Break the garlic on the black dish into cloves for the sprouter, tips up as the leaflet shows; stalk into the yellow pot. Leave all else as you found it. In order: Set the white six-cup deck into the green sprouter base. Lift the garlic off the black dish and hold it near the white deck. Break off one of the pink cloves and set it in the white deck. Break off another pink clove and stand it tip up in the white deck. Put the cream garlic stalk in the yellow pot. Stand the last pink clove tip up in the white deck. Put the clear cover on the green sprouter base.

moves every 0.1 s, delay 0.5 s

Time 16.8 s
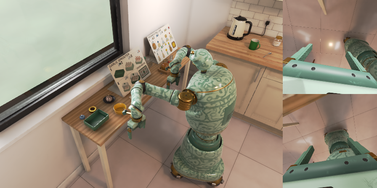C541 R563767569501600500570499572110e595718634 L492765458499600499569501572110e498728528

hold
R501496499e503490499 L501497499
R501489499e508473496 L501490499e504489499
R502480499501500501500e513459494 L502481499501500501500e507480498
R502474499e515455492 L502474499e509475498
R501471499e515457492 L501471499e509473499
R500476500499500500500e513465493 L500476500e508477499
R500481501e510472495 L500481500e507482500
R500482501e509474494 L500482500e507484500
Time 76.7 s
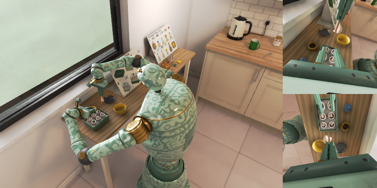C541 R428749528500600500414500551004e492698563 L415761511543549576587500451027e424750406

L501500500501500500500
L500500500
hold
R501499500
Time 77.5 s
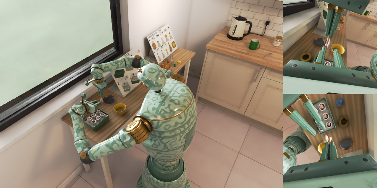C541 R428749528500600500430500572004e492699563 L424754517546540579587499450027e425753409

L508504514
L507502511500501501500
L506501509
L505501508
L505501507
L504500506
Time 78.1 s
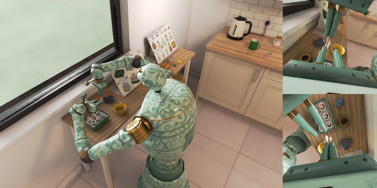C541 R428749528500600500430500572004e492699563 L426755520546540579586500450027e425754412

L503500503
hold
L501500500
L500499500500500500484
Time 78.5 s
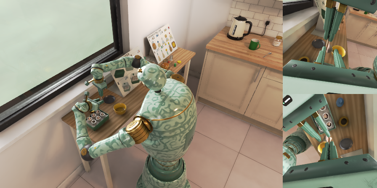C541 R428749528500600500430500572004e492699563 L428756524547541579586500449027e425755415

hold
L501499500
hold
hold
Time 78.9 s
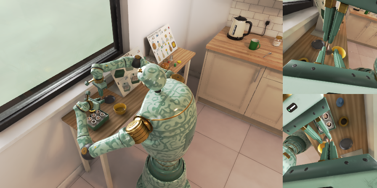C541 R428749528500600500430500572004e492699563 L429756526547541579586500449027e425755417

hold
L501498500
L501496500
L501495500
L500495500
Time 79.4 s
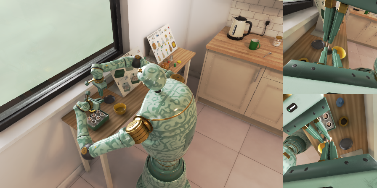C541 R428749528500600500430500572004e492699563 L429756526547541579586500449016e425755417

L500497500
L500498498
L499499489
L497501479499500500500
L491507471497500501500
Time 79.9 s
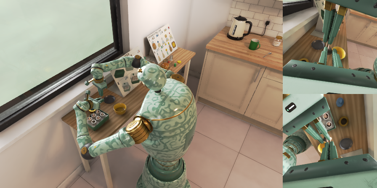C541 R428749528500600500430500572004e492699563 L429755526547541579586501449016e425754417

L486515467495500503500
L481522463492499504500
L478526462491499505500
L480528466492500505500
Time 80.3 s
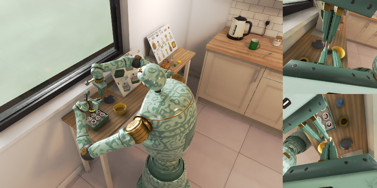C541 R428749528500600500430500572004e492699563 L429755523546541579586500449016e425754415

L485528474493500504500
L491524485
L497519493498500501500
L499511497
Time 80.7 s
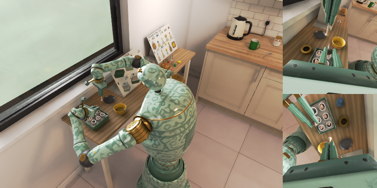C541 R428749528500600500430500572004e492699563 L422762508543549575587500450016e426752404

hold
hold
hold
hold
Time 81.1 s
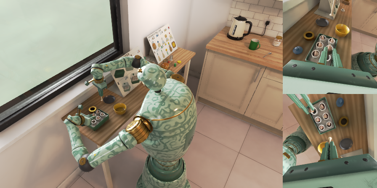C541 R428749528500600500430500572004e492699563 L416773499541557571587500450016e427750397

L501507501500499500500
L501514502
L501515501
L501512500
L501507500
hold
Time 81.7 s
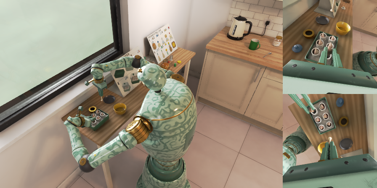C541 R428749528500600500430500572004e492699563 L415775499541557571587500450016e428751396

hold
hold
R509504502 L501499500500500500510
R518509505 L500497500
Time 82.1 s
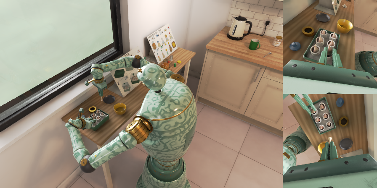C541 R428749528500600500430500572004e492699563 L416781499540557571587500451016e429753396

R527515508500501500500 L499488498
R534519509 L499477493
R539522510499501499500e521520531 L507471483
R540522511e524519530 L517470473500501500500
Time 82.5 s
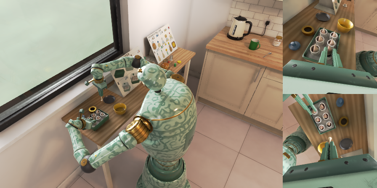C541 R428749528500600500430500572004e492699563 L416781499540557571587500451016e429753397

R538521511500501499500e523516525 L527476465500502500500
R534518509 L534483461500502500500
R526514506500501499500 L538487459500502500500
R517509504 L539488459499503500500
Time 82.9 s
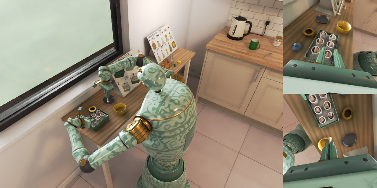C541 R440756532499600501431499572004e498703573 L415775497540557571587500451026e428751395

R509505502 L537488460
L534489463500502499500
L527491472500502499500
L519494482
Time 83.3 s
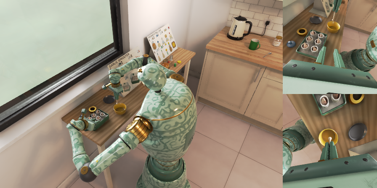C541 R455764536499600500432499573004e509710585 L427766482541558571587501450026e433744380

L509497491
L503499496
hold
hold
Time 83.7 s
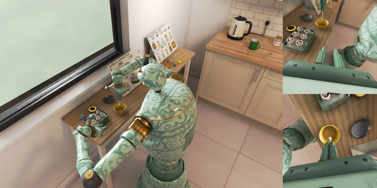C541 R459766537500600500432500574004e512712587 L441761466542558570585500448026e444726361

hold
R500508500
R500519499
R500527499
